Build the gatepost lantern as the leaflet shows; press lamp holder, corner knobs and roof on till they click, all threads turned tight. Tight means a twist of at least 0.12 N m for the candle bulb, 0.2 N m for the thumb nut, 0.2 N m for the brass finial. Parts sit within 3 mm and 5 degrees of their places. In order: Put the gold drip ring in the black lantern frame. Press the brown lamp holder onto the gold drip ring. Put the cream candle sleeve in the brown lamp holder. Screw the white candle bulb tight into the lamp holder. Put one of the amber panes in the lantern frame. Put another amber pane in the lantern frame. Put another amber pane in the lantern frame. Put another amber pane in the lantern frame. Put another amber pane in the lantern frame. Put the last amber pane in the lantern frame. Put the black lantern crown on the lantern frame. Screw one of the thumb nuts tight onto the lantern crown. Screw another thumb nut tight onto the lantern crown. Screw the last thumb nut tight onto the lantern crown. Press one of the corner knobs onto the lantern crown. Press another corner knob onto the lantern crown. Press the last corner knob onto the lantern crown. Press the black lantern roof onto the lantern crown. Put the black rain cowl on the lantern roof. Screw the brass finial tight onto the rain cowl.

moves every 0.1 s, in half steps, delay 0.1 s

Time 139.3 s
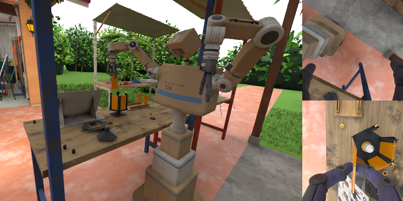C514 R416542608508599509572500431000t500495645i500508646e464470581 L562531403500600500484500401126t500575646i500426647e617463409

R499502496498502499500
R497504495497502497500
R495504495497502497500
R497504497497500497500
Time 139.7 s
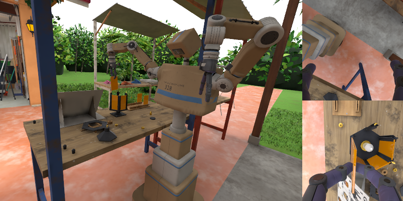C514 R415543607510599508571498430000t500495645i500508646e462471579 L562531403500600500484500401126t500575646i500426647e617463409

R499506498
R502506499500500500500
R504506499
R504506499
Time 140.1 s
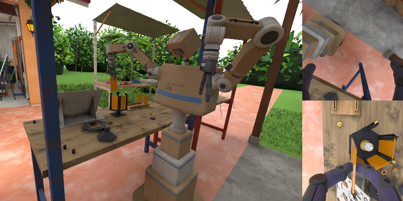C514 R414545606512599507571496430000t500495645i500508646e460473578 L562531403500600500484500401126t500575646i500426647e617463409

R504508501
R504508501
R504508501
R504506499
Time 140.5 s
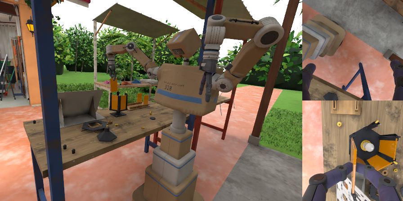C514 R414547606512599507571497430000t500495645i500508646e460474580 L562531403500600500484500401126t500575646i500426647e617463409

R501504498
R502502499497500503500
R507502504494500508500
R510502506492500508500
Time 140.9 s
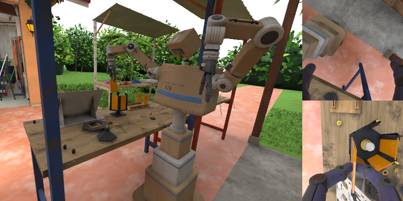C514 R414549606510599505571496430000t500495645i500508646e461474581 L562531403500600500484500401126t500575646i500426647e617463409

R510504506
R509506504497500503500
R507504502
R504500501499500502500
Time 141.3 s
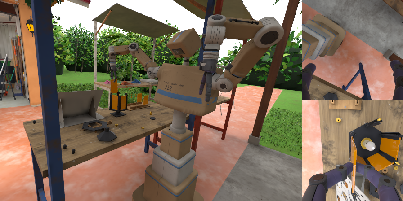C514 R415551607507600501571496430000t500495645i500508646e465474587 L562531403500600500484500401126t500575646i500426647e617463409

hold
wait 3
R504496499
hold
R504496499
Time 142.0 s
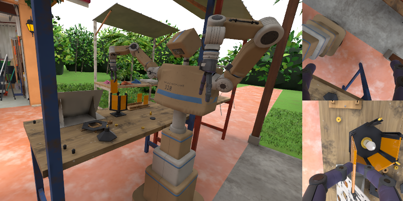C514 R415551607506600501571496430000t500495645i500508646e465474588 L562531403500600500484500401126t500575646i500426647e617463409

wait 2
R509512504497500503500
R513528509495500505500
R511542510495500505500
R507550504t500522487i500464475
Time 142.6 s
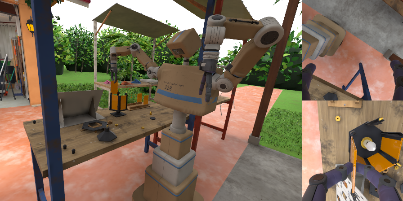C514 R416554608505600499571496430000t500495645i500508646e467476593 L562531403500600500484500401126t500575646i500426647e617463409

R504560499
R504568499
R504570499
R504566499
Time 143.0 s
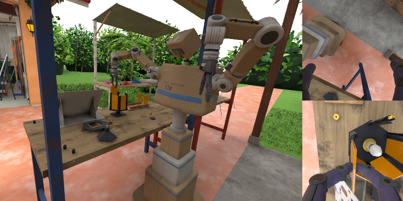C514 R417568609504600498571496430000t500494645i500508646e468483599 L562531403500600500484500401126t500575646i500426647e617463409

R504556499
R504540499
R503526497
R501516498
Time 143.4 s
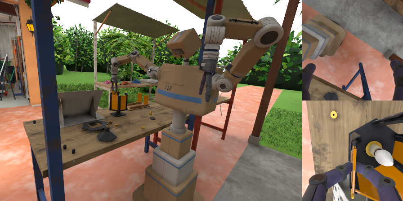C514 R417580609504600498571496430000t500494645i500508646e466490603 L562531403500600500484500401126t500575646i500426647e617463409

R501508498
Rt500517491i500472483
Rt500506497i500490495
Rt500499500i500501500
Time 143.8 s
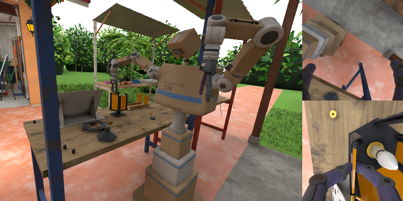C514 R417583609504600498571496430000t500494645i500508646e466491603 L562531403500600500484500401126t500575646i500426647e617463409

Rt500497500i500503500
Rt500496500i500505500
Rt500493500i500507500
R504496501t500493500i500504500
Ri500502501
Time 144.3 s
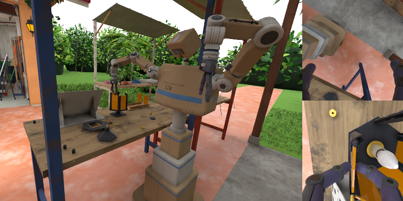C514 R416583608504600498571496430008t500488645i500513646e466491603 L562531403500600500484500401126t500575646i500426647e617463409

Rt500499501
hold
hold
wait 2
R504472501
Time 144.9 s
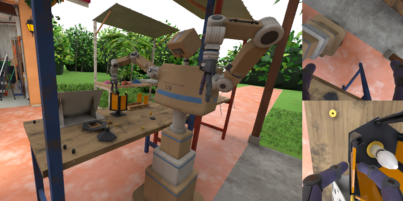C514 R417583609503600498571496430014t500484646i500515647e466491603 L562531403500600500484500401126t500575646i500426647e617463409

R504446501t500498500i500502500
R506428500
R509424504
R526434520500494500500
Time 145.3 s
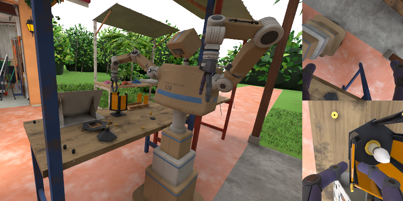C514 R417574609503600498571496430017t500483647i500517647e468486602 L562531403500600500484500401126t500575646i500426647e617463409

R543454538501490502500
R563480558501486502500e553486530
R578500569501482502500
R578522569502482501500
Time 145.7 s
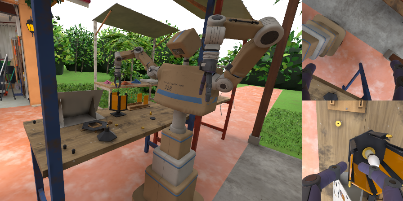C514 R425564617502600499576498435018t500482647i500517647e476480604 L562531403500600500484500401126t500575646i500426647e617462409

R567536559502482501500
R553552544502484499500
R537560532502486499500
R524560521501488502500
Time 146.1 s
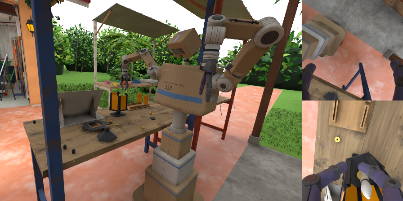C514 R439573630501600499584499446018t500482647i500517647e487482612 L562531403500600500484500401126t500575646i500426647e617462409

R515554511501492502500
R509542504
R504526499
R502512499
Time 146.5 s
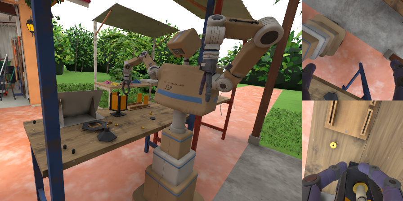C514 R442585633500600499587499451018t500482647i500517647e488488615 L562531403500600500484500401126t500575646i500426647e617462409

hold
hold
hold
B496500495
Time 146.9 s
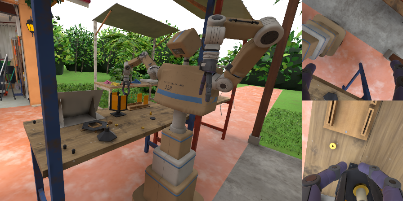C514 R442587633500600500587500451018t500482647i500517647e487489616 L562531403500600500484500401126t500575646i500426647e617462409

B486498482
B472496465
B460495450
B453495441
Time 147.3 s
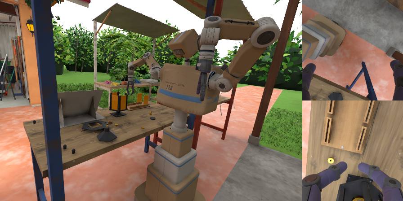C514 R456587648501600500583500445018t500482647i500517647e497489625 L559531409500600500477500403126t500575646i500426647e615462412

B454495442
B461495450
B471496463
B485498482
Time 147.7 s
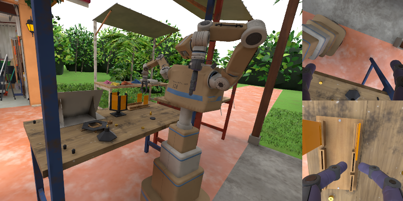C514 R492587679500600500573500432018t500482647i500517647e529488649 L556530427500600500462500408126t500575646i500426647e610463419

hold
hold
hold
hold
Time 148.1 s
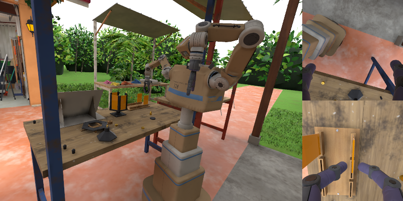C514 R495587681500600500572500431018t500482647i500517647e536489653 L555531428500600500460500408126t500575646i500426647e609463421

hold
hold
hold
hold
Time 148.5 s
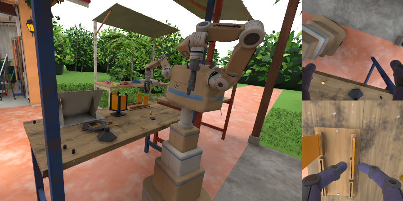C514 R496587681500600500572500431018t500482647i500517647e536489653 L555530429500600500460500408126t500575646i500426647e610462421

hold
R507516502
R511534503
R509542502
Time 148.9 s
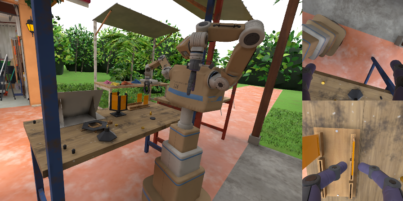C514 R496590681500600500572500431018t500482647i500517647e535489653 L555531428500600500460500408126t500575646i500426647e610462421

R504540501
R502534499
R502522499
R504510499
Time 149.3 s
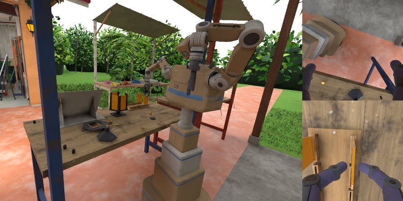C514 R496598682500600499572499431018t500482647i500517647e534495655 L555531428500600500460500408126t500575646i500426647e610462421

R504500499
hold
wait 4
R502498501
hold
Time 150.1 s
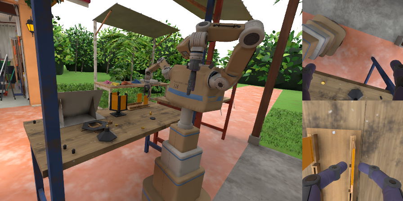C514 R496599681500600500572500431018t500482647i500517647e534495655 L555531428500600500460500408126t500575646i500426647e610462421

hold
hold
Rt500506500i500495500
hold
Rt500506500i500495500
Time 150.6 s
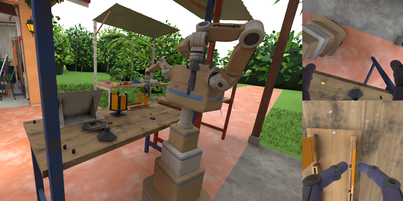C514 R496599682500600500572500431013t500486647i500515647e534496655 L555531428500600500460500408126t500575646i500426647e610462421

Rt500506500i500494500
Rt500506500i500494500
Rt500505500i500494500
R504494499t500505498i500493497
